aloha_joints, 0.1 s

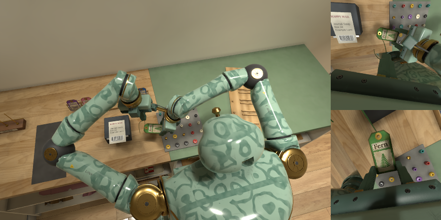R joints 127 2 -106 106 117 -64 47, 417 110 107, 9 29 -95, 95 -31 0, 49. L joints 119 52 -72 117 -105 127 10, 414 190 258, -6 -20 -98, -30 -93 21, 0. Torso joints 205. Base. Camera 28 221 964, 48 -15 -86, -26 -97 2
[2.079, 0.915, -1.251, 2.042, -1.830, 2.218, 0.167, 0.00, 2.214, 0.042, -1.852, 1.844, 2.039, -1.112, 0.814, 0.44, 0.205, 0.000, 0.000, 0.000]

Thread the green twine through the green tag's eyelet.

[2.078, 0.915, -1.251, 2.043, -1.830, 2.218, 0.167, 0.00, 2.214, 0.041, -1.852, 1.844, 2.039, -1.112, 0.814, 0.36, 0.205, 0.000, 0.000, 0.000]
